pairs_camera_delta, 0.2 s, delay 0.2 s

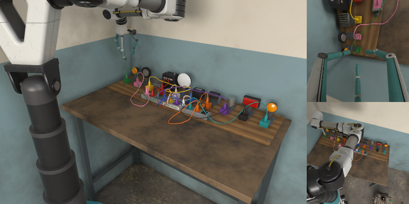R -156 -278 1386, 5 69 73, -92 32 -24, 56, tips 0 -35 200, 30 17 200, -30 17 200. Base. Camera 608, -1 -89 -46

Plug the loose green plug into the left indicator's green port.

position x=+46 y=-5 z=-64 rotation rx=+0.9 ry=+14.2 rz=+12.1 grip=+4 thumb thumb_x=+0 thumb_y=-1 thumb_z=+0 index index_x=+1 index_y=+1 index_z=+0 middle middle_x=-1 middle_y=+1 middle_z=+0 | base forward=+0 left=+0 turn_left=+0.0
